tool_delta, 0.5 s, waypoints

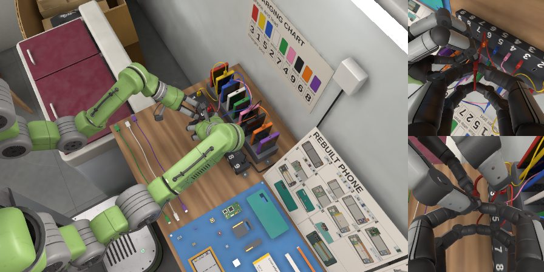R -28 1016 510, -31 77 56, 87 0 49, 7, tips 19 -12 130, 18 11 130, -18 6 129, -18 -6 129. L -33 977 541, 76 65 -9, -44 60 67, 1, tips 19 7 146, 18 -10 146, -18 -6 147, -18 4 146. Base. Camera 1172, -1 91 42, 100 2 0

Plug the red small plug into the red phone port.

R500500500500500500517t500491501i500510500m500514501r500486501 L500500499500500500499t500470480i500541470m500543466r500458468 B500500500
